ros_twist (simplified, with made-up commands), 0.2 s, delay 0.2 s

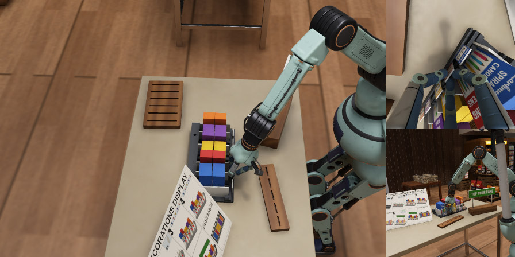R 461 295 51, 28 1 -96, 96 1 28, 10, tips 0 -15 148, 11 6 146, -10 5 146. Base. Camera 494 1274 1389, 7 -65 -75, -100 -8 -2

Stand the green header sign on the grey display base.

twist: {linear: {x: -0.075, y: -0.001, z: -0.006}, angular: {x: -0.01, y: 0.48, z: 0.00}}
gripper: {position: 0.013}
thumb: {thumb_x: 0.000, thumb_y: 0.003, thumb_z: -0.005}
index: {index_x: 0.000, index_y: 0.000, index_z: 0.000}
middle: {middle_x: 0.000, middle_y: 0.000, middle_z: 0.000}
cmd_vel: {linear: {x: 0.000, y: 0.000}, angular: {z: 0.00}}
